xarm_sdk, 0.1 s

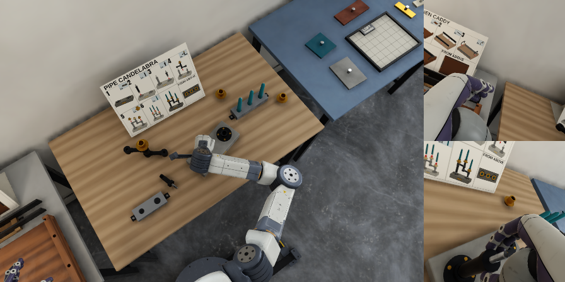R 529 -349 171, 0 1 -100, 77 -64 0, 26, tips 14 25 124, 24 67 126, 6 65 125, -10 41 57, -22 41 51. L 458 341 350, 39 -76 -53, -89 -45 0, 96, tips 15 12 123, 21 -106 124, 4 -106 125, -13 -107 122, -28 -104 102. Base. Camera 138 -144 1435, 30 -20 -93, -59 -81 -2
right.set_servo_cartesian([529.0, -349.1, 171.2, -179.9, -0.4, 50.0])
right.set_gripper_position(230)
right.move_thumb(13.8, 25.2, 124.4)
right.move_index(23.8, 67.2, 125.6)
right.move_middle(6.0, 65.2, 124.9)
right.move_ring(-10.1, 41.2, 56.6)
right.move_little(-21.6, 41.4, 51.0)
left.set_servo_cartesian([457.9, 341.2, 349.8, -180.0, -58.3, -63.0])
left.set_gripper_position(850)
left.move_thumb(15.0, 12.0, 123.1)
left.move_index(21.1, -105.7, 124.2)
left.move_middle(4.0, -106.2, 125.3)
left.move_ring(-12.6, -106.9, 121.5)
left.move_little(-28.1, -104.4, 102.2)
base.move(0.0, 0.0, 0.0)

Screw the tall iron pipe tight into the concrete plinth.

right.set_servo_cartesian([531.4, -346.6, 171.7, -180.1, 0.0, 49.9])
right.set_gripper_position(245)
right.move_thumb(14.1, 23.6, 124.4)
right.move_index(23.9, 69.1, 125.6)
right.move_middle(6.0, 67.2, 124.9)
right.move_ring(-9.1, 40.1, 57.6)
right.move_little(-21.1, 40.8, 51.3)
left.set_servo_cartesian([458.7, 341.9, 349.4, -180.1, -58.4, -62.9])
base.move(0.1, 0.0, 0.0)
